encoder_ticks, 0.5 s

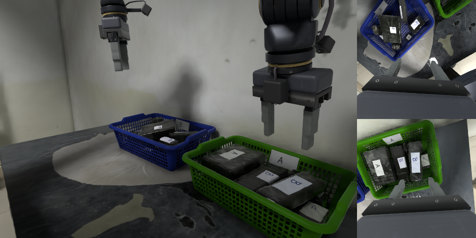R joints 8 42 3 78 -30 48 20, 603 -295 206, 22 -4 -97, -19 -98 -1, 64. L joints -10 29 6 86 -22 67 -17, 509 143 316, 6 -6 -100, -65 -76 0, 78. Torso joints 520. Camera 210 -426 337, 65 71 -28, 74 -67 1
2141,2520,2081,2939,1705,2595,2280,64,1937,2379,2117,3032,1798,2810,1852,78,520

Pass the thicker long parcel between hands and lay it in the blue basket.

2147,2628,2047,2898,1682,2501,2313,64,1964,2413,2159,2996,1797,2807,1688,78,520
